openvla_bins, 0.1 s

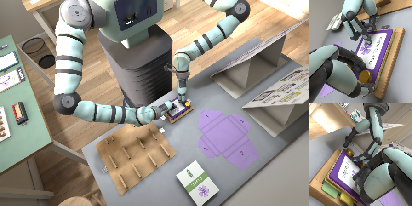R 88 32 883, 45 25 86, 75 -63 -20, 0, tips 18 37 68, 14 42 105, 5 37 63. L 135 -32 909, 9 49 87, -5 -87 49, 32, tips 13 -17 104, 20 -62 105, 5 -62 105. Base. Camera 819, -9 -50 -86

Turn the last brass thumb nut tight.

128 128 128 128 128 128 0 128 128 128 128 128 128 128 128 128 128 128 127 125 112 101 102 128 128 128 128 128 128 128 128 128 128 128 128
